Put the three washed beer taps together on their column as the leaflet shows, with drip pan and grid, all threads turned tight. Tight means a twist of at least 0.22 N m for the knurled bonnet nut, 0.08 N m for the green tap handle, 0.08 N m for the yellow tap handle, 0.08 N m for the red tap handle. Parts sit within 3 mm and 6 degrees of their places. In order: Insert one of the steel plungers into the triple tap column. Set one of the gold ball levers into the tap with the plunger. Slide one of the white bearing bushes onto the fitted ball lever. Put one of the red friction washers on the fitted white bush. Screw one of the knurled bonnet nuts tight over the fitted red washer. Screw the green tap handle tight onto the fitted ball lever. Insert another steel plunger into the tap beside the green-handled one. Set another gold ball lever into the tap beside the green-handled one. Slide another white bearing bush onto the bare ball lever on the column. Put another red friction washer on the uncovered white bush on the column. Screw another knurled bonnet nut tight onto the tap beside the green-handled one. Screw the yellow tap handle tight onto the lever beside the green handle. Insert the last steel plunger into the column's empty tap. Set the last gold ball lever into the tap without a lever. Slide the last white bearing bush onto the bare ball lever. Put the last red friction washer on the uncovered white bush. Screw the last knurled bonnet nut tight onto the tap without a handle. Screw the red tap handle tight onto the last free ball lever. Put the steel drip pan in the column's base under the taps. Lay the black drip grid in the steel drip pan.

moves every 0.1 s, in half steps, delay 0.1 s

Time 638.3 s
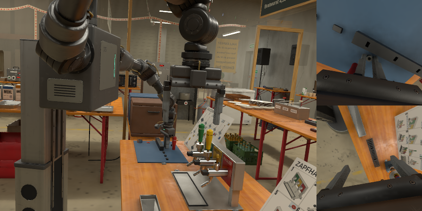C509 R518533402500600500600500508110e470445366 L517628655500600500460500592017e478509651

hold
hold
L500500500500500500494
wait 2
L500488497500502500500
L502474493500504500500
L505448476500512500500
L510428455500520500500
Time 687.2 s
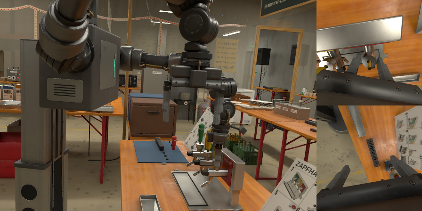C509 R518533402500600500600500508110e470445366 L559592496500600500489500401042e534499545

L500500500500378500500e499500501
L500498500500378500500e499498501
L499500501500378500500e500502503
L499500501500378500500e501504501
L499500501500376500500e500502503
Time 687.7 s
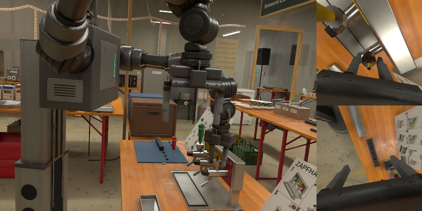C509 R518533402500600500600500508110e470445366 L559592496500600500584500446042e534500545

L500498500500376500500e500496500
L500500500500378500500e500498500
L500500500500376500500e501504499
L500500500500376500500e499500501
L500498500500378500500
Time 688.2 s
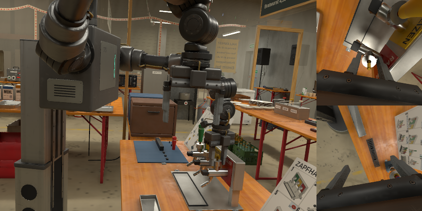C509 R518533402500600500600500508110e470446366 L559592496500600500586500551042e534500546

L499500501500386500500e500516506
L499500501500426500500
L500500500500472500492
hold
L500500500500500500492
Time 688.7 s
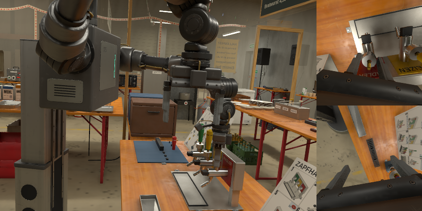C509 R518533402500600500600500508110e470445366 L559592496500600500526500597041e534502546

L500500500500500500492
hold
hold
L500500500500508500500
L500500500500550500500
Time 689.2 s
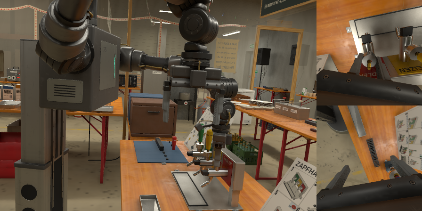C509 R518533402500600500600500508110e470445366 L559592496500600500526500597034e534502546

L500500500500596500500
L500500500500620500500e499466490
L500500500500622500500
L500500500500624500500
L500500500500624500500
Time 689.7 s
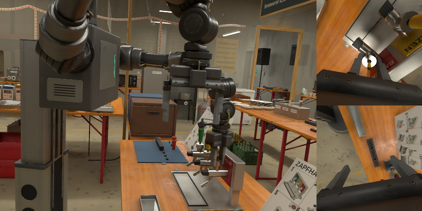C509 R518533402500600500600500508110e470445366 L559592496500600500586500551034e534497544

L501500501500624500500
L501500501500622500500
L501500501500624500500
L501500501500624500500e499490496
L501500501500624500500e500500500
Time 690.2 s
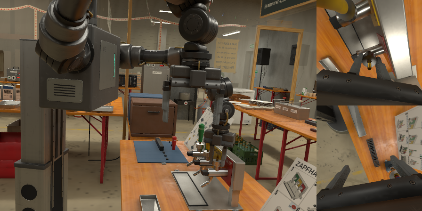C509 R518533402500600500600500508110e470445366 L559592496500600500584500446034e533490542

L501500501500622500500e501500501
L503500500500624500500e501500499
L503500500499624499500e500496500
L503500500499622499500e499496499
L503500500500622500500e500502500
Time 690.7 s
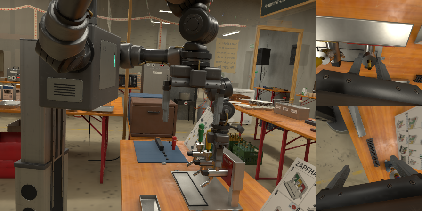C509 R518533402500600500600500508110e470445366 L559593496500600500488500401034e533490541

L503500500500624500500e503508506
L501500499500624500500e501504501
L501500499499622499500e500494500
L501500499500622500500e501496501
L501500499500622500500e500502500
